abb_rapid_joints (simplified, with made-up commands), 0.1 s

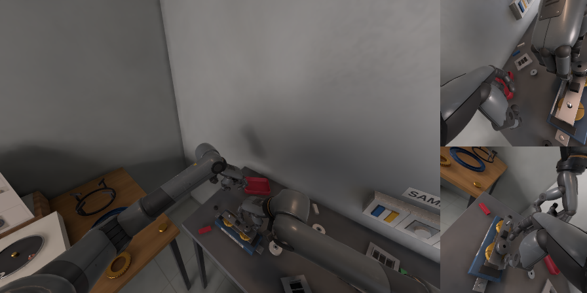R joints 30 52 -51 132 41 -65 25, 460 -33 93, 1 0 -100, 64 77 1, 17, tips 16 24 123, 26 70 125, 6 44 75, -13 40 67. L joints 38 32 -33 104 60 -76 -13, 578 35 120, 0 -1 -100, -42 91 -1, 15, tips 17 -24 107, 26 -68 109, 6 -44 75, -13 -41 67. Torso joints 694. Base. Camera 141 17 620, 83 15 -54, 18 -98 0
T_ROB_R: MoveAbsJ [29.9,51.8,-50.8,132.2,40.8,-64.7,24.8], v10, fine, tool0;
T_ROB_R: g_MoveTo 17.0;
T_ROB_R: Set_thumb [15.7,23.6,123.2];
T_ROB_R: Set_index [25.7,70.5,124.9];
T_ROB_R: Set_middle [5.6,43.8,74.7];
T_ROB_R: Set_ring [-13.1,39.9,67.0];
T_ROB_L: MoveAbsJ [38.2,31.7,-33.2,103.8,59.9,-76.2,-13.0], v10, fine, tool0;
T_ROB_L: g_MoveTo 15.1;
T_ROB_L: Set_thumb [17.2,-24.4,107.0];
T_ROB_L: Set_index [25.9,-68.1,108.8];
T_ROB_L: Set_middle [5.6,-43.9,74.8];
T_ROB_L: Set_ring [-13.1,-40.5,66.5];
Set_torso [694.1];
Set_base [0.0,0.0,0.0];

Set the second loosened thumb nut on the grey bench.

T_ROB_R: MoveAbsJ [29.2,51.3,-51.8,133.0,39.0,-65.1,25.8], v100, fine, tool0;
T_ROB_R: g_MoveTo 18.0;
T_ROB_R: Set_thumb [16.3,22.6,123.5];
T_ROB_R: Set_index [25.6,70.7,124.9];
T_ROB_R: Set_middle [5.6,43.7,74.4];
T_ROB_R: Set_ring [-13.2,39.8,66.7];
T_ROB_L: MoveAbsJ [38.3,31.7,-33.2,103.3,60.0,-76.1,-13.3], v40, fine, tool0;
T_ROB_L: g_MoveTo 15.4;
T_ROB_L: Set_thumb [16.4,-24.3,107.1];
T_ROB_L: Set_index [25.9,-67.3,108.8];
T_ROB_L: Set_middle [5.6,-43.9,74.2];
T_ROB_L: Set_ring [-13.2,-40.6,66.0];
Set_base [-0.1,0.0,0.0];
